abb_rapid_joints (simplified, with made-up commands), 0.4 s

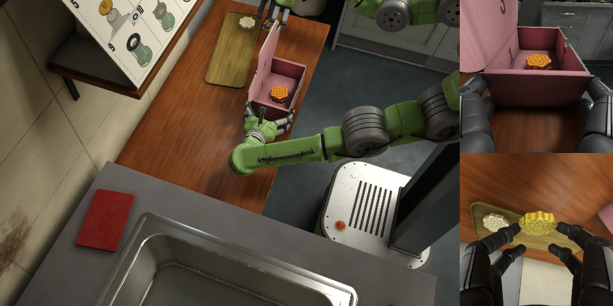R joints 6 6 42 66 55 -116 -88, 629 -187 908, 34 24 -91, -57 82 0, 50, tips 18 -30 147, 18 36 147, -18 26 146, -18 -25 146. L joints 21 6 47 18 112 -129 21, 507 121 849, 1 -95 -31, -100 -1 0, 114, tips 18 65 147, 18 -64 147, -18 -65 148, -18 65 148. Torso joints 712. Base. Camera 342 874 1831, 19 -49 -85, -93 -37 0
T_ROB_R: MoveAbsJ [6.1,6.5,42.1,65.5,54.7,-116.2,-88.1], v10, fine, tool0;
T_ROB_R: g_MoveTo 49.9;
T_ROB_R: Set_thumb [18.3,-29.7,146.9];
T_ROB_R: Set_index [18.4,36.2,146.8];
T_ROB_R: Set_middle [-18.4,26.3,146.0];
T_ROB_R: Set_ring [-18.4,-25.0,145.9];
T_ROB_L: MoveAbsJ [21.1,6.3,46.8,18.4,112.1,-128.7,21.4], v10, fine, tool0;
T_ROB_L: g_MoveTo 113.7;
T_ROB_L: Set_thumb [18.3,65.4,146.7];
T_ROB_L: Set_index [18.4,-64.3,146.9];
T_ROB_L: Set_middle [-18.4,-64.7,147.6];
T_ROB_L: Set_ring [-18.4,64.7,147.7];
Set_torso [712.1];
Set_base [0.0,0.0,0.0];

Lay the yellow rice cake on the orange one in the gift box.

T_ROB_R: MoveAbsJ [-4.3,-17.2,58.4,80.2,46.7,-130.2,-40.7], v300, fine, tool0;
T_ROB_R: g_MoveTo 33.8;
T_ROB_R: Set_thumb [18.3,-22.7,145.8];
T_ROB_R: Set_index [18.4,25.1,145.0];
T_ROB_R: Set_middle [-18.4,21.5,145.0];
T_ROB_R: Set_ring [-18.4,-20.5,145.2];
T_ROB_L: MoveAbsJ [21.0,7.0,45.8,18.2,111.8,-128.2,21.0], v10, fine, tool0;
T_ROB_L: g_MoveTo 99.2;
T_ROB_L: Set_thumb [18.3,42.5,149.9];
T_ROB_L: Set_index [18.4,-20.4,147.9];
T_ROB_L: Set_middle [-18.4,-23.7,148.6];
T_ROB_L: Set_ring [-18.4,24.6,148.8];
Set_torso [713.4];
